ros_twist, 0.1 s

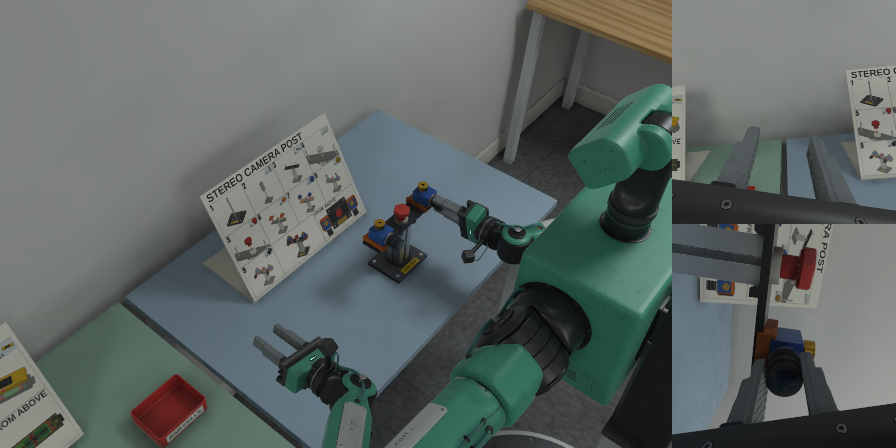R 521 -207 173, 100 2 0, 0 32 95, 29. L 503 389 269, 100 1 0, 1 -96 -28, 44. Base. Camera -153 943 1444, 46 -53 -71, -75 -66 0

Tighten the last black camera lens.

right_twist: {linear: {x: 0.000, y: 0.000, z: 0.000}, angular: {x: 0.00, y: 0.00, z: 0.00}}
right_gripper: {position: 0.017}
left_twist: {linear: {x: 0.000, y: 0.000, z: 0.000}, angular: {x: 0.00, y: 0.00, z: 0.00}}
left_gripper: {position: 0.044}
cmd_vel: {linear: {x: 0.000, y: 0.000}, angular: {z: 0.00}}
